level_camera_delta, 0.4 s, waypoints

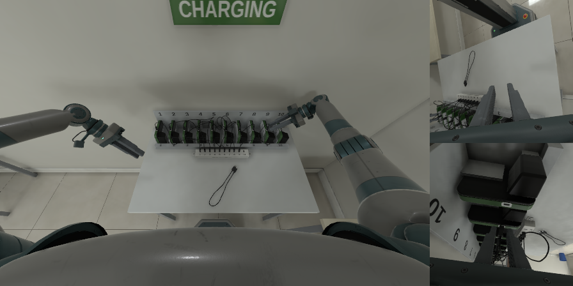R 343 670 567, -72 70 1, -1 1 -100, 24. L -353 586 329, 55 82 -15, -83 55 0, 28. Base. Head 0 56. Camera 805, 0 83 56, 100 0 0

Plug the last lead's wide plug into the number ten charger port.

R549448463 L500500500 B500500500
